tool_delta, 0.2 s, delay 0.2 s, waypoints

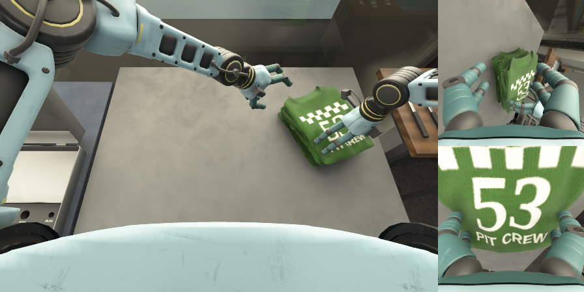R 369 558 295, 0 100 0, 92 0 40, 112, tips 19 -80 122, 19 78 123, -19 78 124, -19 -79 123. L 154 486 414, 66 69 29, 64 -72 27, 81, tips 19 49 131, 19 -48 132, -19 -48 131, -19 48 131. Base. Head 0 64. Camera 632, 0 90 43, 100 0 0

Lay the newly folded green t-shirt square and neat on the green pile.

R501500499501500500500t500501501i500497502m500498501r500503502 L500500500499501499501i500500500m500499500r500500500 B500500500
